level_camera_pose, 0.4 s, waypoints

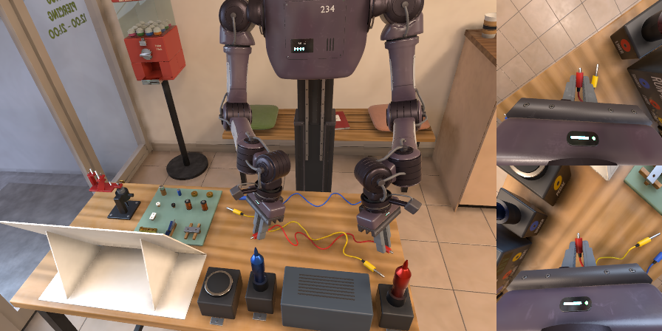R -44 690 605, -24 96 -13, -50 0 87, 13. L 270 711 552, 18 96 -21, -76 0 -65, 13. Base. Camera 772, -6 61 79, 99 11 0
R489673401476596487450500587013 L568678388518596479424500435013 B500500500

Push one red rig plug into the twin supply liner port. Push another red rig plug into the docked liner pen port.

R507673395484596478418500557000 L568676382508596474404500472000
